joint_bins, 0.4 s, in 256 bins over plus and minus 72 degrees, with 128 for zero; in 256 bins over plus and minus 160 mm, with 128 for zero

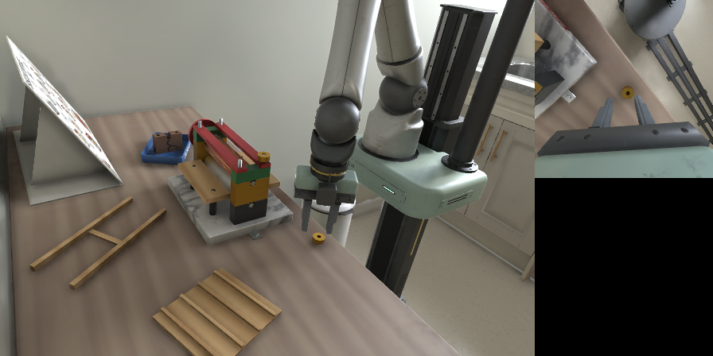R joints -2 28 28 123 -24 34 -9, 419 180 48, 0 0 -100, -82 57 0, 38. Torso joints 499. Base. Camera 851 637 506, -48 -72 -50, -86 51 8

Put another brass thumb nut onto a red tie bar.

128 128 128 128 127 127 127 87 128 128 128 128
